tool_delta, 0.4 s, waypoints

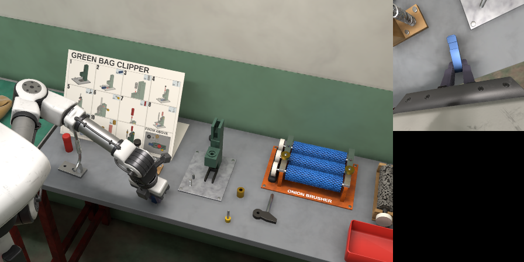R -121 1273 1049, 14 96 25, 88 0 -48, 18. Base. Camera 1291, 0 69 73, 100 -1 0

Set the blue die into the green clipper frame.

R524530459502500495483
